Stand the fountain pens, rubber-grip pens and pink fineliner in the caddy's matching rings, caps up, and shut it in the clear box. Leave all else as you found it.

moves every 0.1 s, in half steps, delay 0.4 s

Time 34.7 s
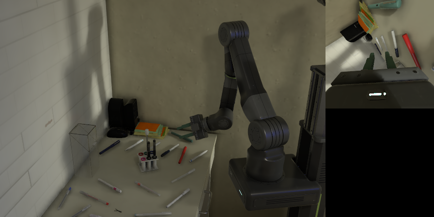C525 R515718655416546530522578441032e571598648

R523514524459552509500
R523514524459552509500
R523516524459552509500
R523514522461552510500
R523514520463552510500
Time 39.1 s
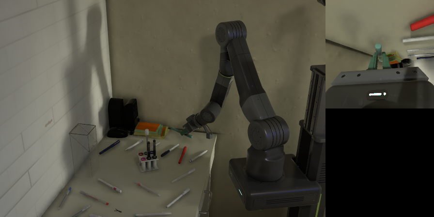C525 R520730679448570549435504424013e568597646

R469468470543446501500
R467468468543448501500
R468472466546450503500
R468472464546450505500
R468474466546450505500
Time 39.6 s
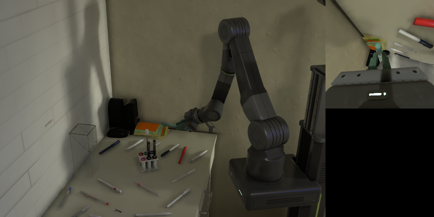C525 R512718673427555542476537410013e570593642

R468474464546450505500
R470476463546452506500
R472476463547452508500
R474476463547452510500
R474476463547452510500
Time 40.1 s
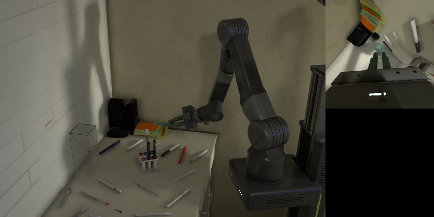C525 R503711664411539523514571431013e568595643

R474478463548452512500
R474480463548452512500
R476482464546452515500
R478482464546452515500
R478482466545450517500
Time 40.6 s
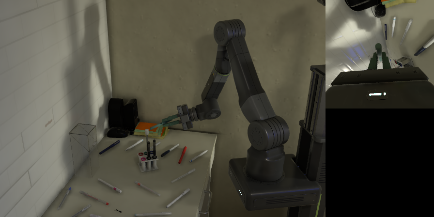C525 R496704655404528496528593478013e565596642

R481482467543450518500
R483484469541450518500
R484484471541450520500
R486486472539450520500
R486486474539448520500
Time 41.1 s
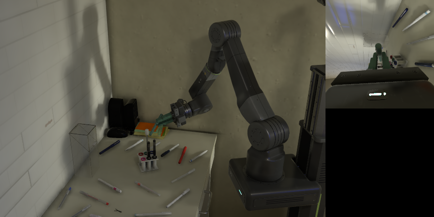C525 R489700646410524464513594530013e559596640

R489486476538448523500
R489488476536446523500
R491490477534446524500
R492490479534446524500
R492492479532446524500
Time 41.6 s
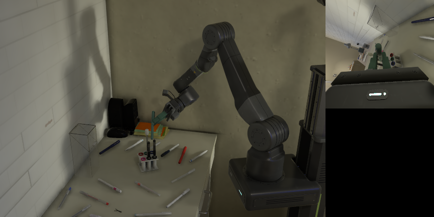C525 R485696639429529435475576561013e553597637

R492492479531444522500
R492494481529444522500
R494494481530444524500
R494496481528442525500
R494496481525442523500
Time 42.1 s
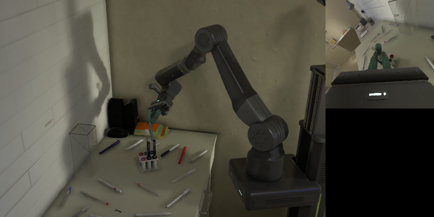C525 R482694633460540418431546556013e545599632

R494502481523442522500
R495506478521440524500
R494512473517438523500
R496520470512442520500
R498532480507462513500
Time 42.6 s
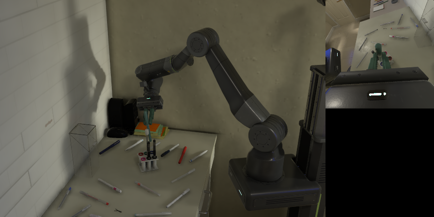C525 R479693629494557418403517519013e537601625

R500534490504484507500
R503522497
hold
R502498498
hold
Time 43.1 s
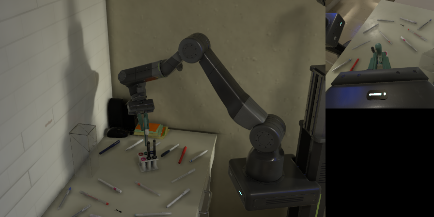C525 R478697623520569431404499471013e528604617

R502500498
R502504500
R502510500
R502514500
R504516499
